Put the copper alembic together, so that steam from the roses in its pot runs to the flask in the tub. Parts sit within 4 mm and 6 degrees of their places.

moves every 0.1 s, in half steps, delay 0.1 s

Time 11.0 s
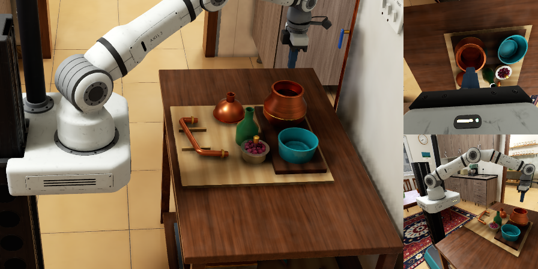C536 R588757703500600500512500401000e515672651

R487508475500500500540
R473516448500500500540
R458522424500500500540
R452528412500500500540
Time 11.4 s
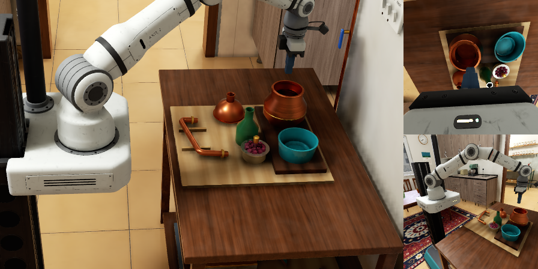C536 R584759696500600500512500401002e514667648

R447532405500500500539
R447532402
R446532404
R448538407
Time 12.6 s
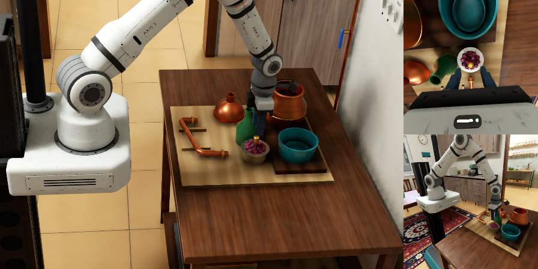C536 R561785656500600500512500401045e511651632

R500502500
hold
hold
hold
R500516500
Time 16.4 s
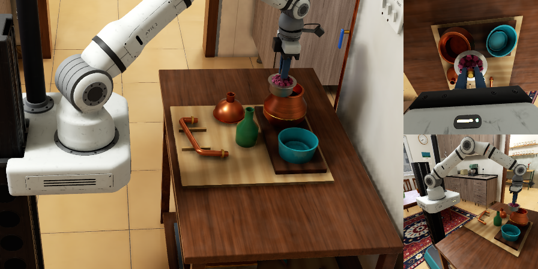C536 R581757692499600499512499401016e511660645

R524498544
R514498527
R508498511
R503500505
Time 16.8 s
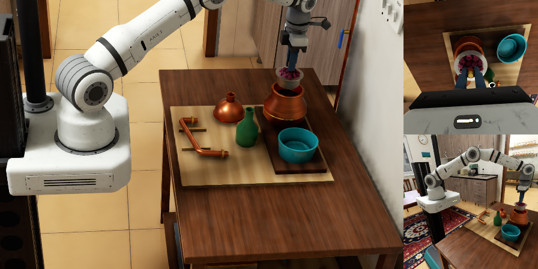C536 R587757702500600500512500401016e515671650

hold
R500498500
R500498500
hold
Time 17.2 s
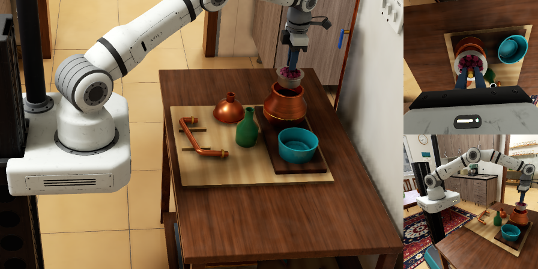C536 R588757703500600500512500401016e515672651

hold
hold
R499520498
R500540497
R500554497
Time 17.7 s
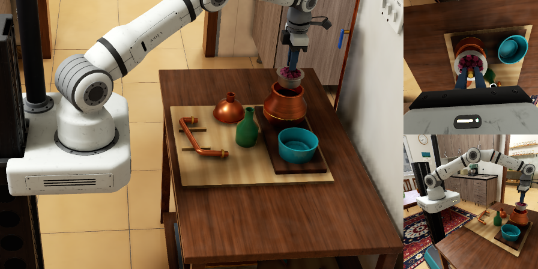C536 R588758703500600500512500401016e515673651

R502554499
R500548500
R500542500
R500534500
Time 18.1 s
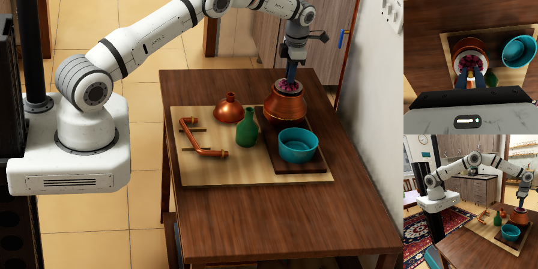C536 R588770703500600500512500401016e517678652

R497530500
R497524500
R500520500
R500512500
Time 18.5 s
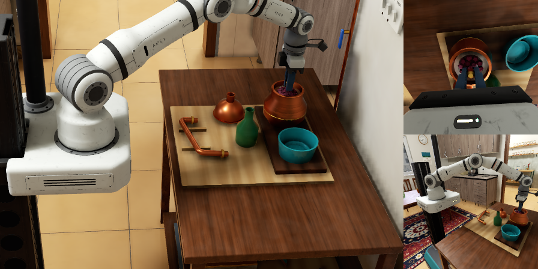C536 R588776703500600500512500401016e518681653

hold
hold
R500500500500500500515
hold
hold
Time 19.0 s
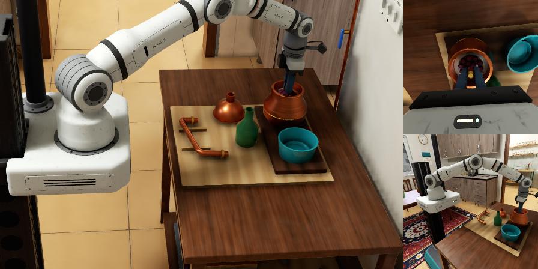C536 R588778703500600500512500401016e518682653

hold
hold
hold
R491488501500500500524
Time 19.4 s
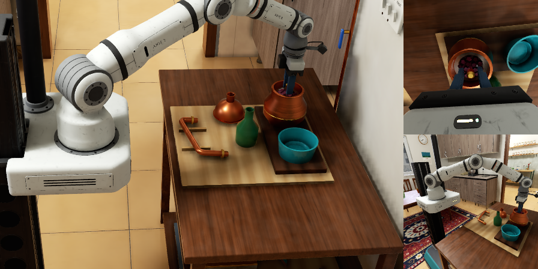C536 R588778703500600500512500401031e518682653

R478466503
R450460509
R417472515
R394494520
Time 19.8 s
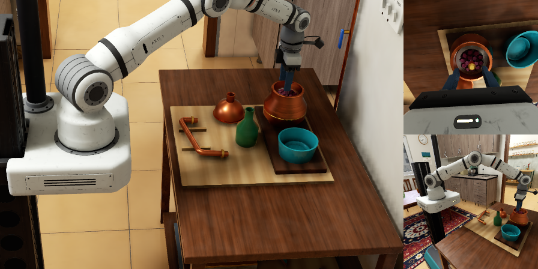C536 R583773703500600500512500401055e515675653

R389510520
R391522519
R394530520
R406534516
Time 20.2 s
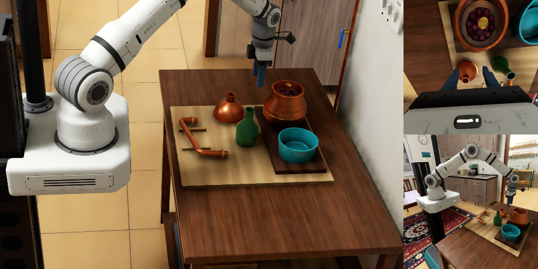C536 R561774708500600500512500401055e504663656

R423536513
R450534509
R475528506
R491518501
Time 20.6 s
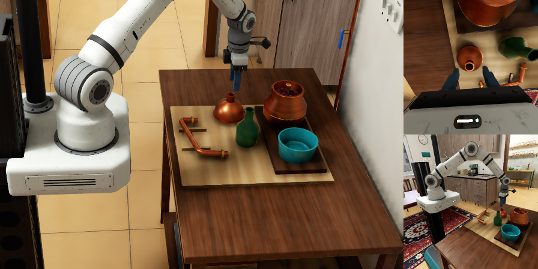C536 R545781712500600500512500401055e498661660

R497508500
hold
R500500500
hold
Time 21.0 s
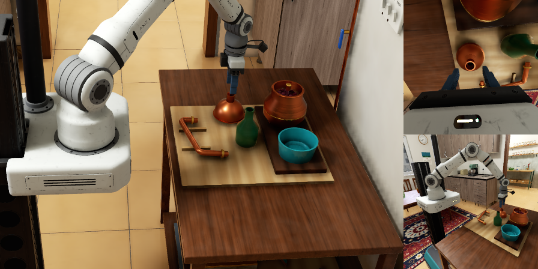C536 R543784712500600500512500401055e498662661

hold
R500500500
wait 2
R500516500
R500532500
R500544500
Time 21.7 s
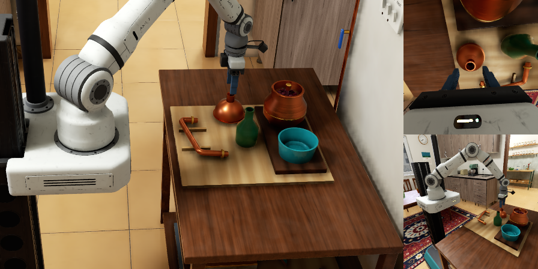C536 R543785712500600500512500401055e498663661

R501542502
R500536500
R500526500
R500512500
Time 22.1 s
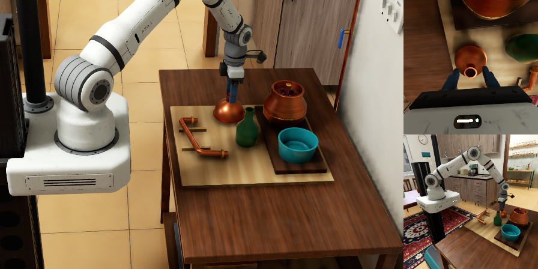C536 R543795712500600500512500401055e501669664

hold
hold
R500500500500500500460
R500500500500500500460
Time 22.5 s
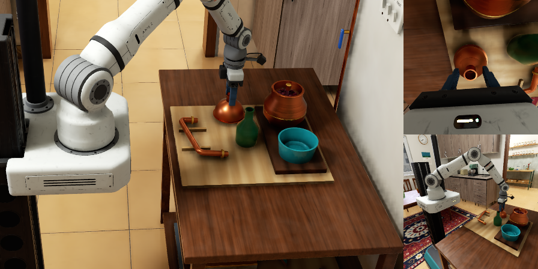C536 R543795712500600500512500401055e501669664

R500500500500500500460
R500500500500500500460
R500500500500500500460
hold
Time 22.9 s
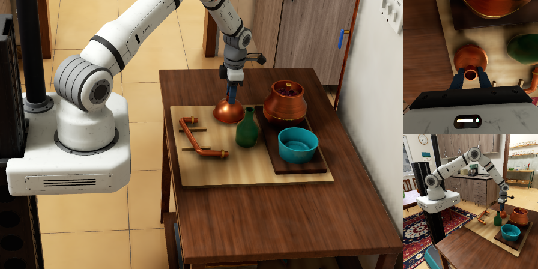C536 R543796712500600500512500401029e501669664

hold
hold
R502484499
R503458498
R513428498
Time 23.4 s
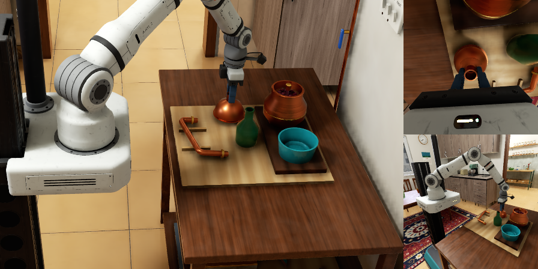C536 R544792712500600500512500401028e500667663

R527406496
R540396494
R544394493
R546398492
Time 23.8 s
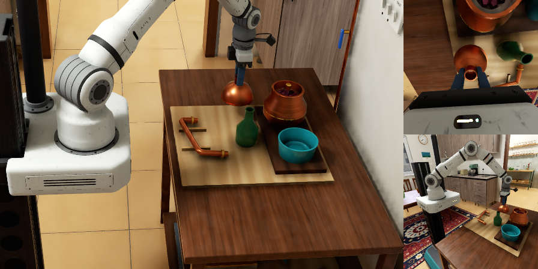C536 R550775711500600500512500401028e499660658

R550400491
R561410489
R576422485
R587442484
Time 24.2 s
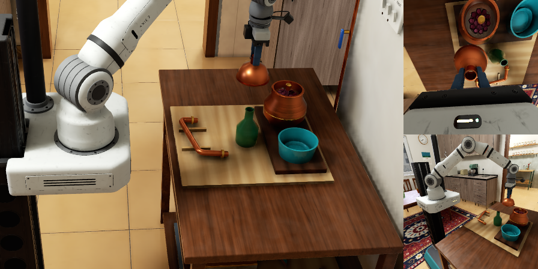C536 R561755708500600500512500401028e500654652

R598466482
R593488483
R578502486
R557506491
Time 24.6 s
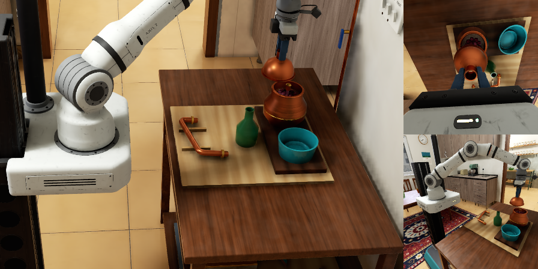C536 R581749704499600500512500401028e509662650

R537506493
R519502496
hold
R502498499
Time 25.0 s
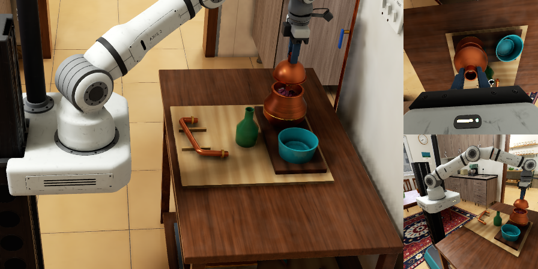C536 R588750703500600500512500401028e514670650

hold
hold
hold
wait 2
R500518500
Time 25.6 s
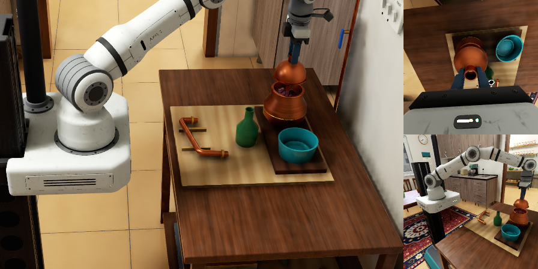C536 R588750703500600500512500401028e514670650

R500536500
R500546500
R500540500
R499532498
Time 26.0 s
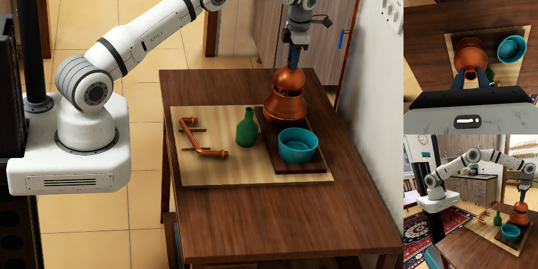C536 R588758703500600500512500401028e516674651

R499522498
hold
hold
R500502500500500500515
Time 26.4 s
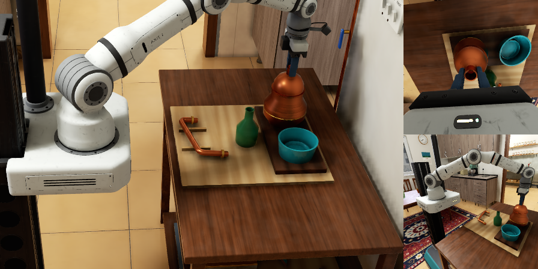C536 R588762703500600500512500401028e516675651

hold
hold
hold
hold
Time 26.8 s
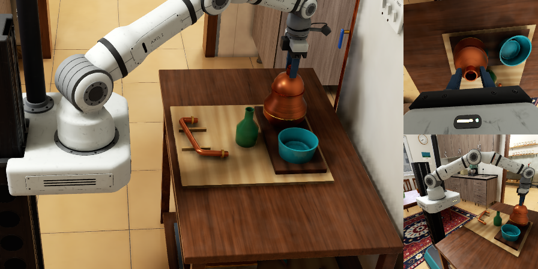C536 R588762703500600500512500401043e516675651

hold
R499496498500500500512
R499474498
R495450496
R478446483
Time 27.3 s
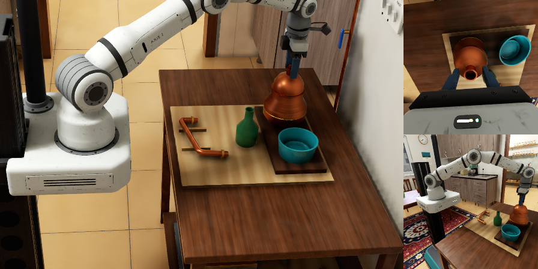C536 R588760703500600500512500401055e516674651

R457464464
R441496449
R431528438
R427546436
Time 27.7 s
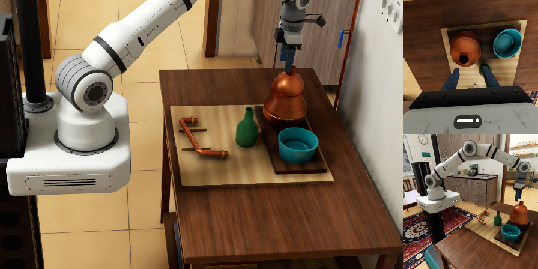C536 R580753696500600500512500401055e510660646

R426548437
R430550440
R435552443
R449550456
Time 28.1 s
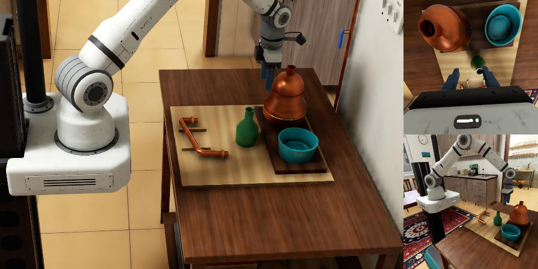C536 R565764684500600500512500401055e504649641

R462546468
R477534482
R490524493
R499512498
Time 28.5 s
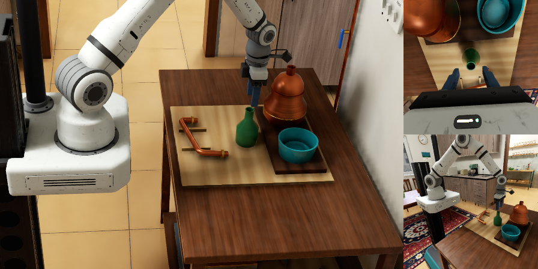C536 R556774676500600500512500401055e503648640

hold
R499500498
hold
hold
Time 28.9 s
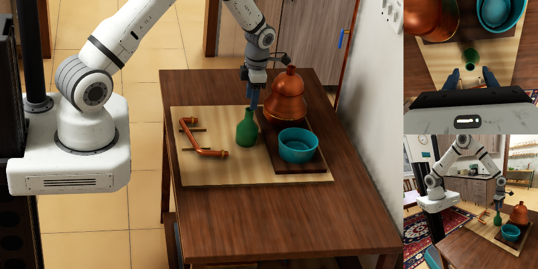C536 R556775676500600500512500401055e504648640

hold
R498520501
R498538501
R498552501
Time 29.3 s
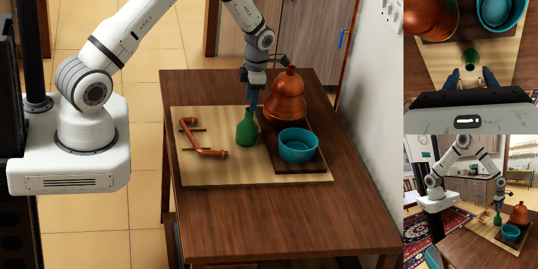C536 R556777676500600500512500401055e504649640

R498550501
R497542500
R500530500
R500514500
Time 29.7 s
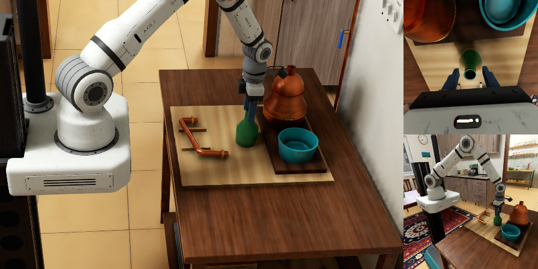C536 R556788677500600500512500401055e508656644

R500504500
hold
R500500500500500500460
R500500500500500500460
R500500500500500500460
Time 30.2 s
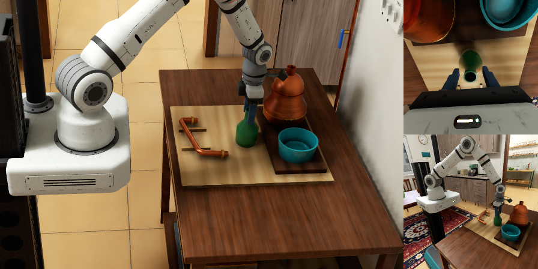C536 R556788677500600500512500401055e509656644

R500498500500500500460
R500498500500500500463
hold
R499496498
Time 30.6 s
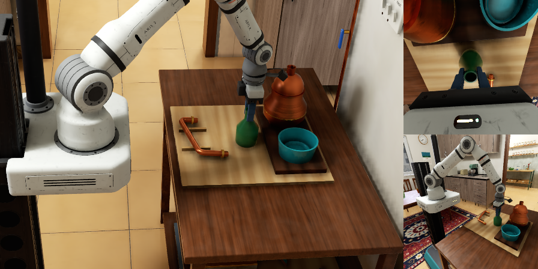C536 R556788677500600500512500401028e509656644

R502476499
R508450497
R520426490
R534414483
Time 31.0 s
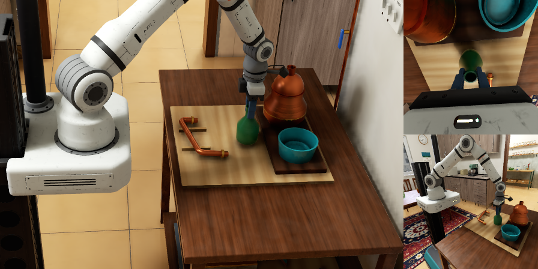C536 R556784676500600500512500401027e507653642

R553418477
R565430471
R578452464
R587470460
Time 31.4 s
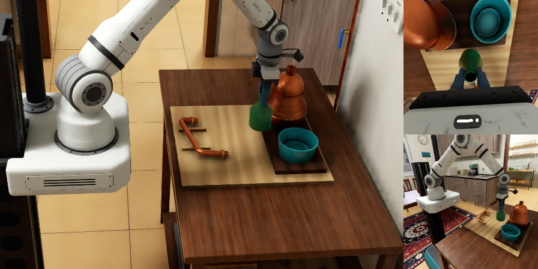C536 R566767671500600500512500401027e506648636

R589488459
R583498461
R570504467
R555504473
